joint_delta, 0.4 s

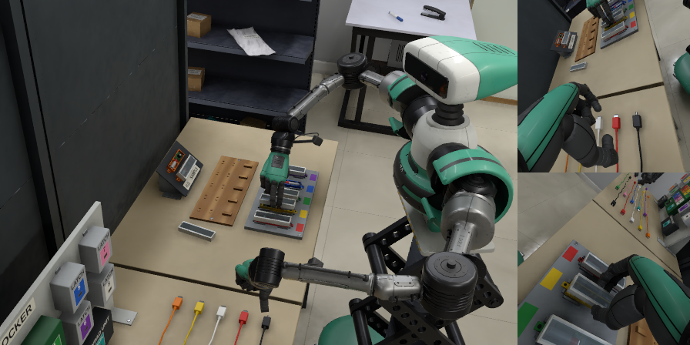R joints 83 67 -94 116 101 -44 -36, 418 -142 891, 1 3 -100, 26 97 3, 27, tips 15 26 124, 23 67 126, 6 68 125, -10 43 56, -22 42 51. L joints 98 70 -98 87 126 -69 -71, 491 311 959, 0 0 -100, -17 98 0, 25, tips 16 -19 106, 16 -74 108, 7 -44 74, -10 -40 66, -21 -39 59. Torso joints 266. Base. Camera 578 1225 1946, -6 -82 -57, -100 3 6

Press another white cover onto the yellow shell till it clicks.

R485496497493498516487485t501511497i500495499m500495499r500500500l501499501 L500500500500500500500501t500501500i500500500m500500500r500500500l500500500 B500500500
